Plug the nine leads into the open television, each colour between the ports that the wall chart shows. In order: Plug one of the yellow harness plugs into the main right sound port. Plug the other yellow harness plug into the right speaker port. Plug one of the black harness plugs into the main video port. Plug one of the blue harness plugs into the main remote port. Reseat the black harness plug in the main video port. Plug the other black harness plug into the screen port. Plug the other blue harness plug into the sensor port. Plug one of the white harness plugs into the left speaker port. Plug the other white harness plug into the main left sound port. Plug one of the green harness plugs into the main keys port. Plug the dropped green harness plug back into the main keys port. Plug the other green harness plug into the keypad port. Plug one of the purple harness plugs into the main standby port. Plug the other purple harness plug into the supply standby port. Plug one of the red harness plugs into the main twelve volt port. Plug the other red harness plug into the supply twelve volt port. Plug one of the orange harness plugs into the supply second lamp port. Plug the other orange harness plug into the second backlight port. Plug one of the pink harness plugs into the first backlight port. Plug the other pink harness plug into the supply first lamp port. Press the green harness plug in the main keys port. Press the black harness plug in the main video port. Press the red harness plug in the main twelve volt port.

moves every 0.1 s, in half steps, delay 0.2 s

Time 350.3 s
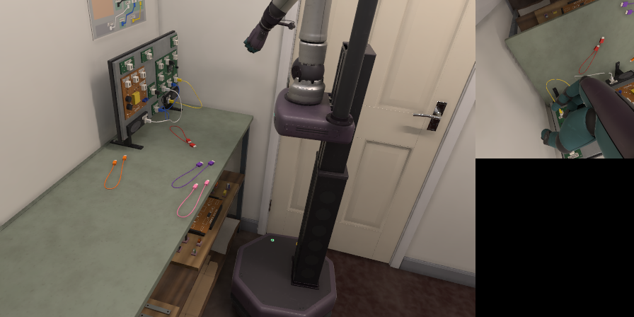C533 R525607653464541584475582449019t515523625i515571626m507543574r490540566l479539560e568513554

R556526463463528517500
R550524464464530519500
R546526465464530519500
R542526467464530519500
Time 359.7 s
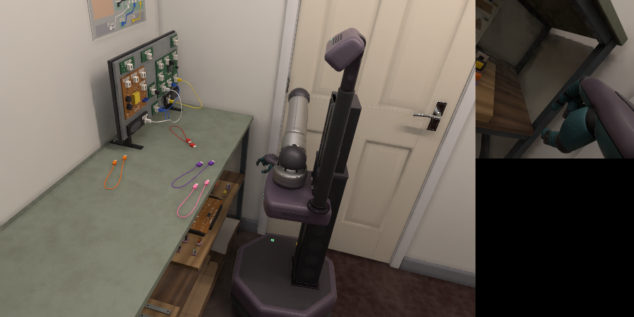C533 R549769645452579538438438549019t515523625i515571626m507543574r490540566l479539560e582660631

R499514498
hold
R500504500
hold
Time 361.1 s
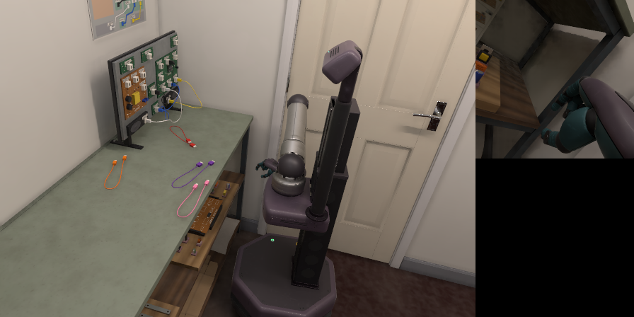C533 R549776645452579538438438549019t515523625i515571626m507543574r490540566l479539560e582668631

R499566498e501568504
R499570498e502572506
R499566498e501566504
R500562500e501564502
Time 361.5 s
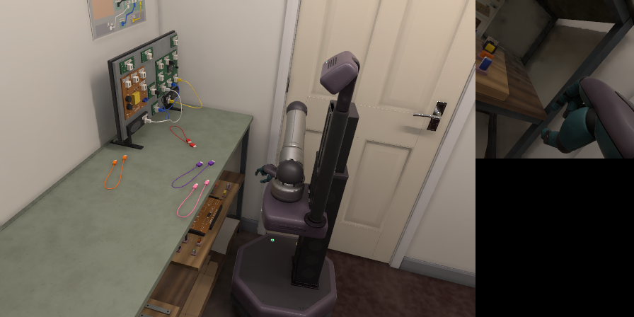C533 R549786645452579538438438549019t515523625i515571626m507543574r490540566l479539560e582678631

R500558500e500558500
R500558500e500558500
R499558498e500558500
R499558498e500560500
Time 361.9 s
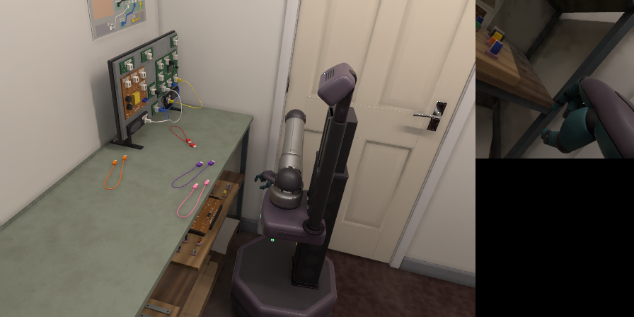C533 R549796645452579538438438549019t515523625i515571626m507543574r490540566l479539560e582688632

R499556498e500556500
R500554500e500554500
R500552500e500552500
R500552500e500552500
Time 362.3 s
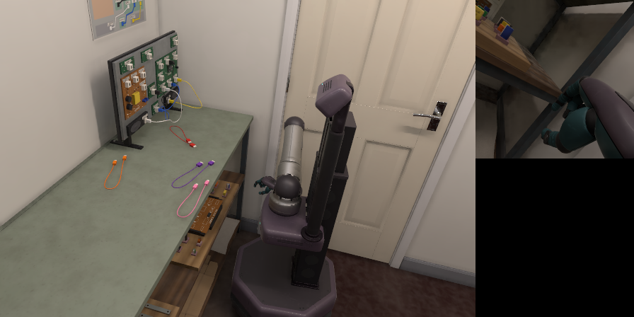C533 R549806645452579538438438549019t515523625i515571626m507543574r490540566l479539560e582697632

R499552498e500552500
R499552498e500552500
R499552498e500552500
R500550500e499552498
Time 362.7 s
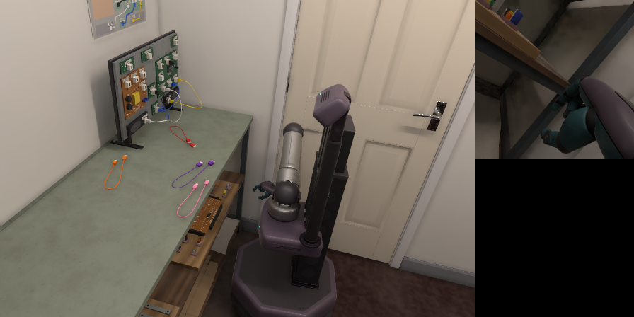C533 R549814645452579538438438549019t515523625i515571626m507543574r490540566l479539560e582706632

R500554500e500554500
R500554500e500554500
R499556498e500556500
R500556500e500556500
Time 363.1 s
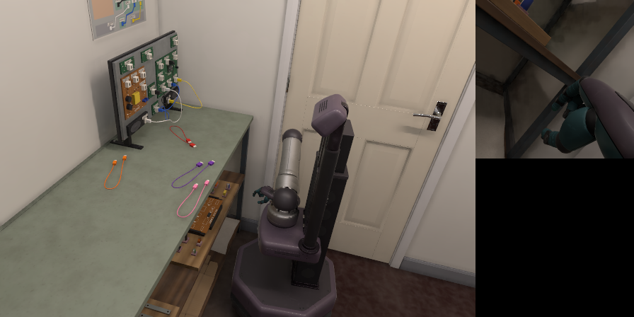C533 R549823645452579538438438549019t515523625i515571626m507543574r490540566l479539560e582715632

R499556498e500558500
R500556500e500556500
R502554499e500554500
R502552499e499552498
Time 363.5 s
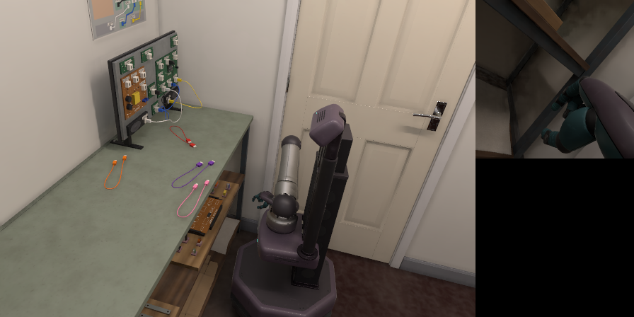C533 R549832645452579538438438549019t515523625i515571626m507543574r490540566l479539560e582724632

R500556500e498556501
R499558498e498558501
R499560498e500560500
R499558498e500560500
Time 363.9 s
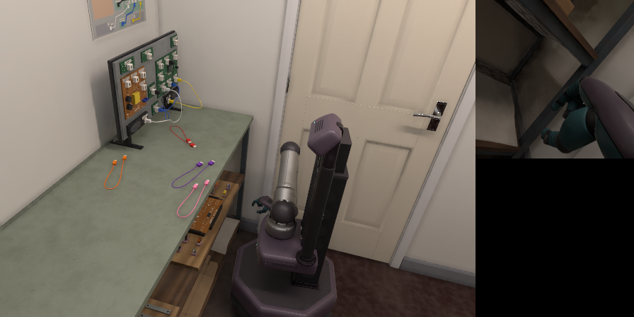C533 R549841645452579538438438549019t515523625i515571626m507543574r490540566l479539560e582733632

R500556500e499556498
R500548500e499548496
R500540500e498540494
R500530500e498530494
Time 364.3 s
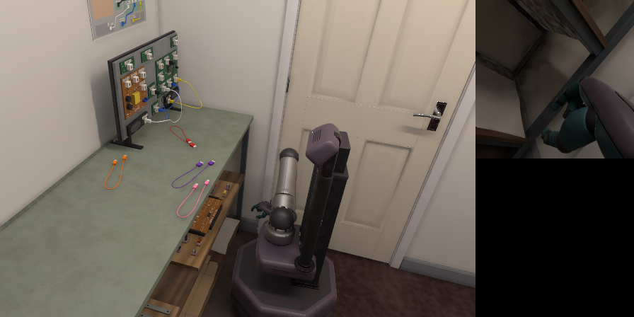C533 R549850645452579538438438549019t515523625i515571626m507543574r490540566l479539560e582742632

R500520500
hold
hold
hold
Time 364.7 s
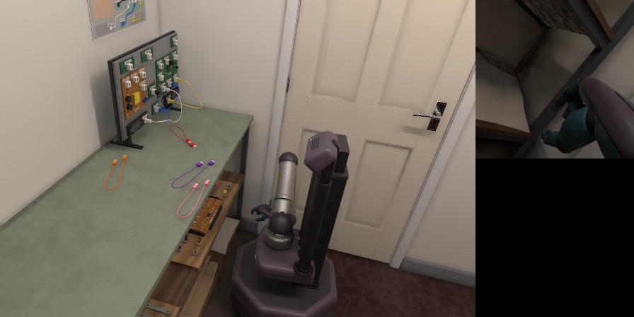C533 R549854645452579538438438549019t515523625i515571626m507543574r490540566l479539560e582746631

hold
B500500499
B499502492
B498504481
B496507468
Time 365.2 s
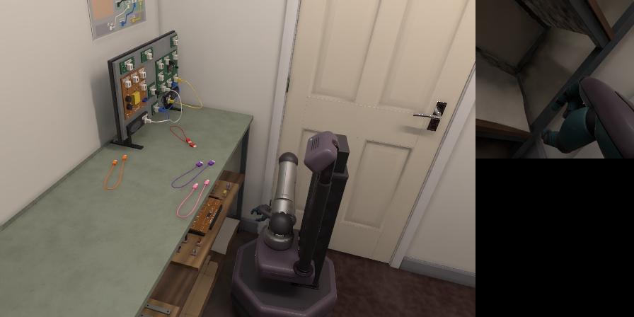C533 R550854645452579538438438549019t515523625i515571626m507543574r490540566l479539560e583746631

B495509457
B493512446
B492514437
B492516429
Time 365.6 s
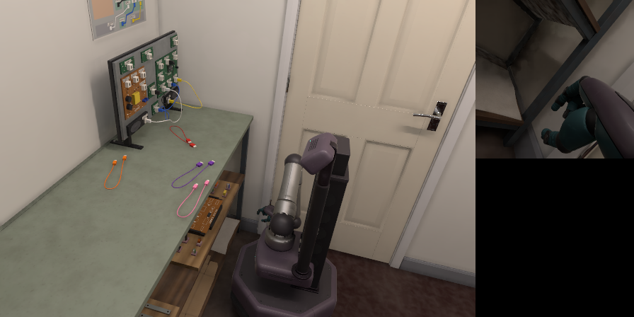C533 R562854644457579544445438556019t515523625i515571626m507543574r490540566l479539560e593746626

B492517424
B491518421
B491518419
B491518419
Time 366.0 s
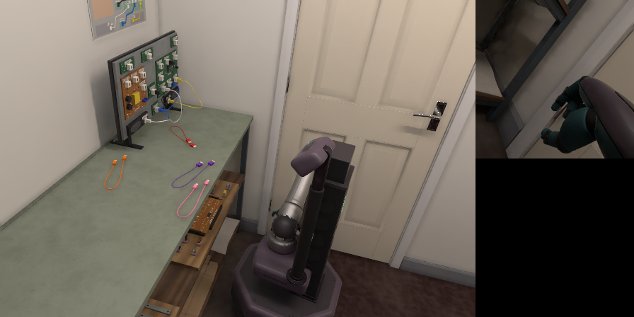C533 R585854639467579552458438567019t515523625i515571626m507543574r490540566l479539560e611746615

B491517421
B492516426
B492515433
B493513441
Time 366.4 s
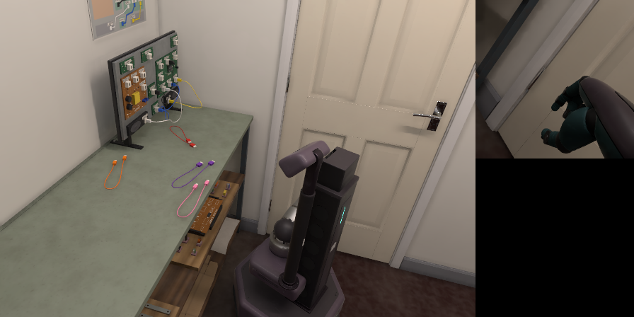C533 R607854629479579558474438574019t515523625i515571626m507543574r490540566l479539560e628746599

B494511450
B496509460
B497506472
B498503485
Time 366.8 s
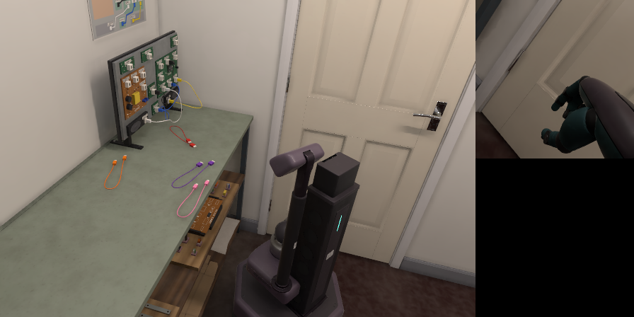C533 R620854619488579561485438577019t515523625i515571626m507543574r490540566l479539560e636746587

hold
hold
hold
R485496506499494504500 B500500500
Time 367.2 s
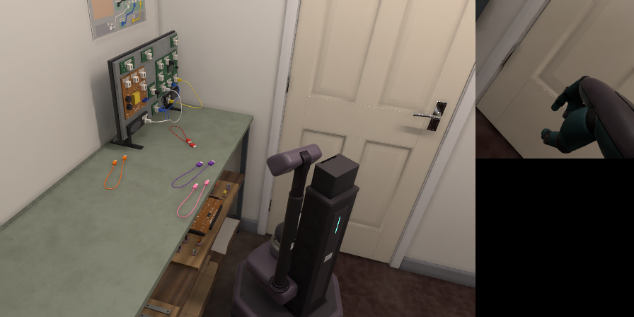C533 R623854617490579561487438578019t515523625i515571626m507543574r490540566l479539560e637746585

R471490515498488509500
R457482523498478515500
R452474527498470521500
R450470529497464524500
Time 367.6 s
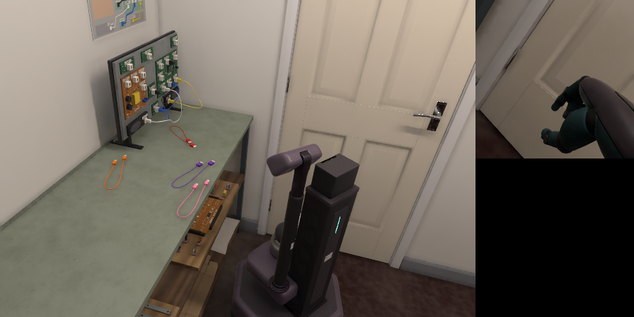C533 R619853619484579560486438577019t515523625i515571626m507543574r490540566l479539560e636745586

R448470530497460526500
R447472531499460523500
R443476534499458523500
R439480535501458523500
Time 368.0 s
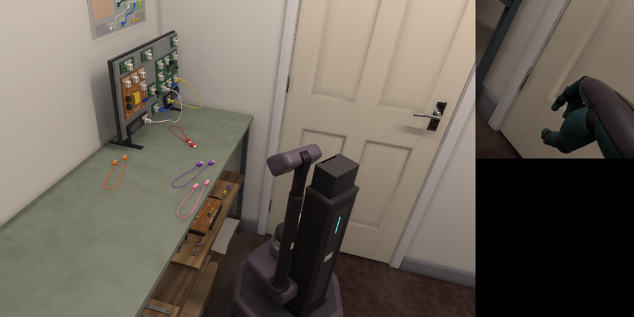C533 R610849624461576553478437574019t515523625i515571626m507543574r490540566l479539560e631742589

R436484538502456520500
R432490537506456519500
R427496541507456517500
R419504543510456514500
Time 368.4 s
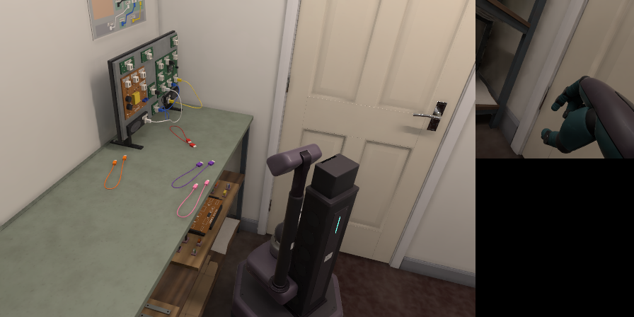C533 R599846630441570542469433568019t515523625i515571626m507543574r490540566l479539560e627743594

R412514547513458509500
R402526550518460505500
R395538554521462502500
R391550553524468497500e462568553
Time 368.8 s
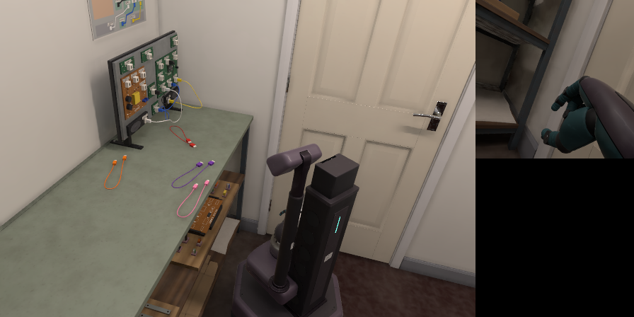C533 R585847637429563530458427554019t515523625i515571626m507543574r490540566l479539560e623750601

R393560553527476492500e460568549
R395570548528486488500e463566542
R399576547527494486500
R402582544525500484500
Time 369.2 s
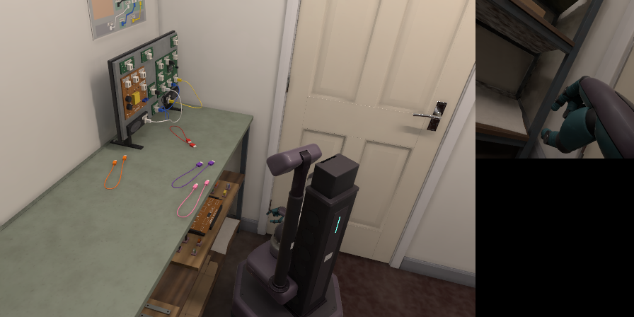C533 R567856645426561527449422536019t515523625i515571626m507543574r490540566l479539560e616761610

R408584540523506485500
R417572535517508487500
R429556529512508490500
R454530520
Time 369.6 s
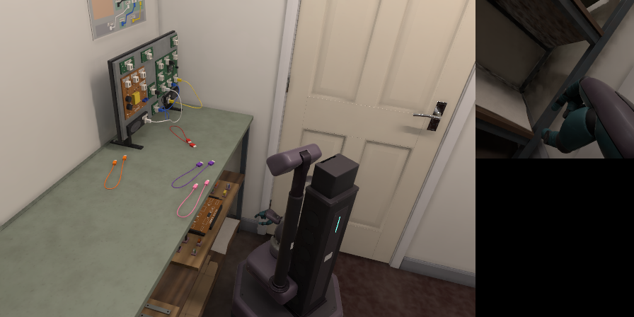C533 R552870653431563536443423527019t515523625i515571626m507543574r490540566l479539560e610773616

R476514509
hold
hold
R500498500
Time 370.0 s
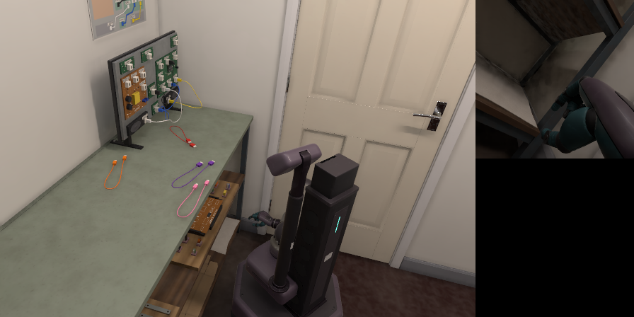C533 R547874655434564539441423526019t515523625i515571626m507543574r490540566l479539560e607776617

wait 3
R502498501
hold
hold
R502498499
hold
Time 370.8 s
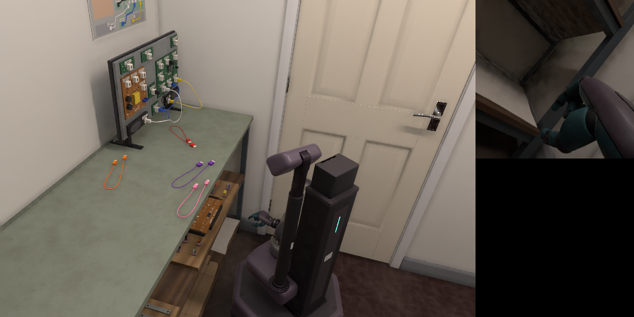C533 R547874656434564539441423526019t515523625i515571626m507543574r490540566l479539560e607776617

hold
R499502498
R499512498e502512499
R500528500e502528499
R500544500e500546500
R500560500e500560500
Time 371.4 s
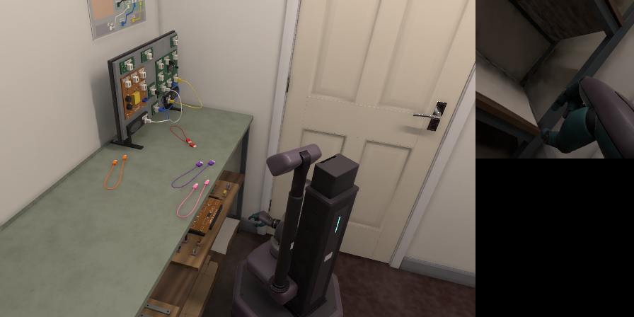C533 R547876655434564539441423526019t515523625i515571626m507543574r490540566l479539560e607778617

R500562500e500564500
R500562500e500564500
R500560500e500562500
R500560500e500562500
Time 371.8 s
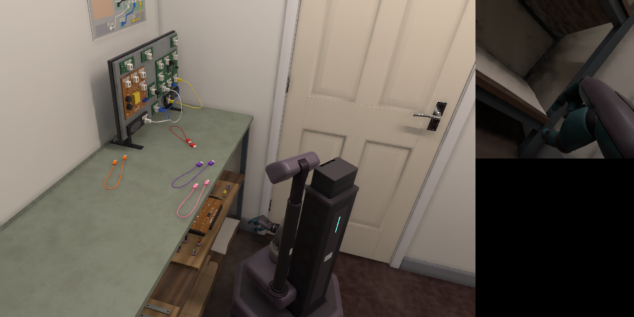C533 R547886656434564539441423526019t515523625i515571626m507543574r490540566l479539560e607788617

R500560500e500560500
R500554500e500556500
R499554498e500554500
R499550498e500552500
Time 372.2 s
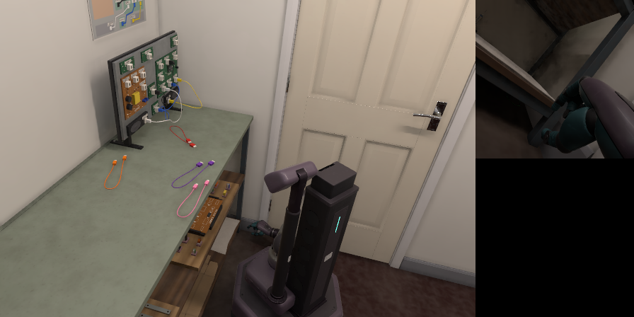C533 R547896656434564539441423526019t515523625i515571626m507543574r490540566l479539560e607798617

R499548498e501548498
R500538500e501540498
R500524500
hold
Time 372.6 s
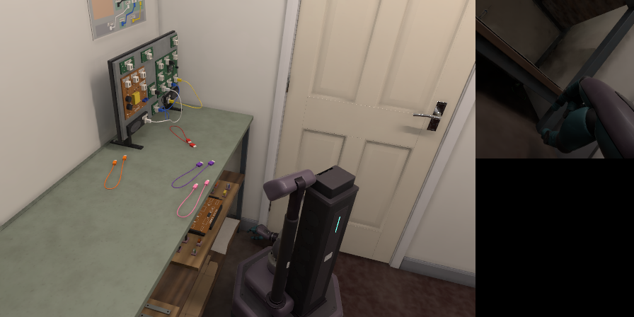C533 R547904655434564539441423526019t515523625i515571626m507543574r490540566l479539560e607806617

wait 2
R500500500
Rt509505500i500504500m500500502
Rt535520495i501527498m498507526r500498510l500500502
Rt550540481i505552488m496545550r496519544l498504524
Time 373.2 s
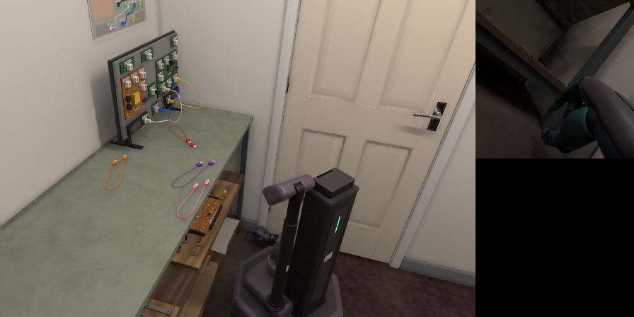C533 R547905655434564539441423526019t515523625i515571626m507543574r490540566l479539560e607807617

Rt543556464i509560477m496589539r493568551l490533544
Rt510562455i508543478m498598506r491601523l484571532
Rt491547463i507520485m503566482r492584494l488577505
Rt488525480i504506494m503525484r499545478l487550486
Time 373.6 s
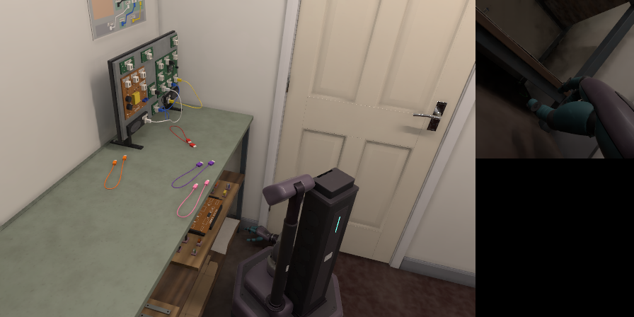C533 R547905655434564539441423526032t569568601i521627612m501604627r485576619l478553595e607807617

Rt494509492i503503496m502510491r501513488
Rt496502500m501506494r502505494l496507493
Rm500505495r501503496l498505495
Rt500499501i500504495r500502498
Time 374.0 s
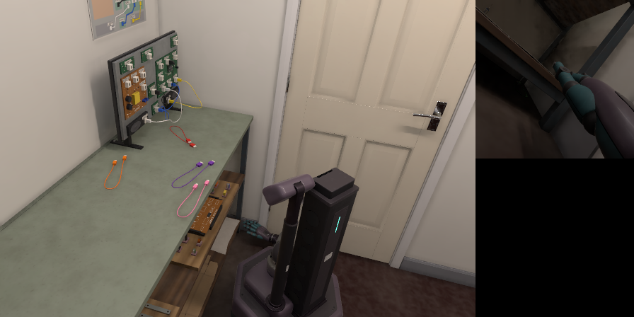C533 R547905655434564539441423526025t558604573i526637604m504650606r482643600l462618590e607807617

hold
Rt499500500
hold
Ri501504496
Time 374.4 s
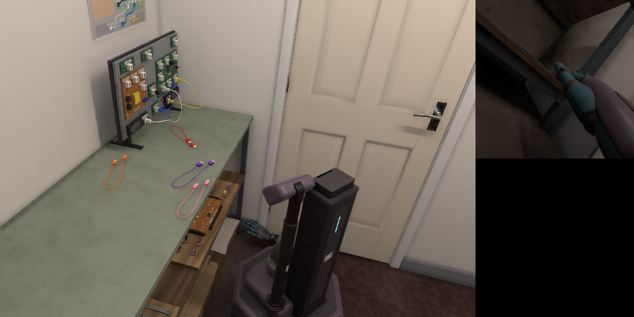C533 R547905655434564539441423526028t557603574i526639602m504653602r482645597l460623585e607807617

hold
hold
Ri500503496
hold
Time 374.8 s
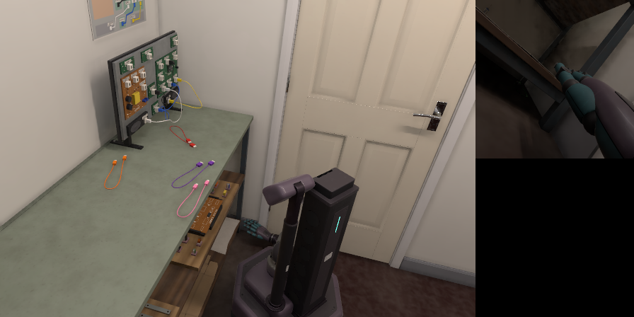C533 R547905655434564539441423526028t555604574i526642600m504653602r482645598l460623585e607807617

hold
hold
Ri501504495
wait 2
Ri500502497
Ri500502497
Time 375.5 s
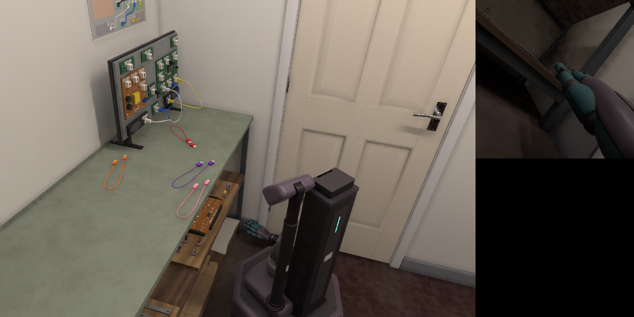C533 R547905655434564539441423526029t555604574i527644597m504653602r482645598l460623585e607807617

hold
Ri500502497
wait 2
Ri500502498
hold
Ri500502497
Ri500501498
Ri500499500
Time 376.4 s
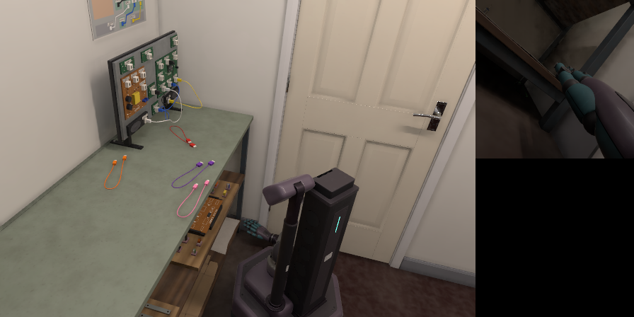C533 R547905655434564539441423526030t555604574i527644596m504653602r482645598l460623585e607807617

Ri500499501
hold
hold
hold
hold
